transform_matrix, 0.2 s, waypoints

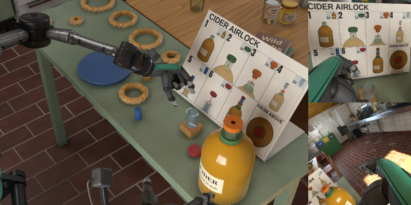R 481 -376 383, 51 74 -44, 82 -57 0, 96, tips 15 -12 123, 21 106 124, 4 106 125, -13 107 122, -28 104 102. L 674 111 135, 32 -54 -78, -87 -49 -1, 38, tips 15 -10 124, 15 -84 126, 6 -43 74, -10 -40 66, -21 -39 60. Camera 306 -824 1061, 20 69 -69, 96 -29 0
right matrix: 0.249 0.823 0.510 0.481 0.363 -0.568 0.739 -0.376 0.898 0.001 -0.440 0.383; gripper: 0.096; thumb: 0.015 -0.012 0.123; index: 0.021 0.106 0.124; middle: 0.004 0.106 0.125; ring: -0.013 0.107 0.122; little: -0.028 0.104 0.102
left matrix: 0.378 -0.871 0.315 0.674 -0.683 -0.492 -0.540 0.111 0.625 -0.011 -0.780 0.135; gripper: 0.038; thumb: 0.015 -0.010 0.124; index: 0.015 -0.084 0.126; middle: 0.006 -0.043 0.074; ring: -0.010 -0.040 0.066; little: -0.021 -0.039 0.060

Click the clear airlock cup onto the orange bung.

right matrix: 0.250 0.823 0.510 0.481 0.364 -0.568 0.739 -0.376 0.897 0.001 -0.441 0.383
left matrix: 0.382 -0.868 0.319 0.677 -0.682 -0.497 -0.537 0.122 0.624 -0.013 -0.781 0.106; thumb: 0.015 -0.011 0.124; index: 0.014 -0.083 0.126; little: -0.021 -0.039 0.059
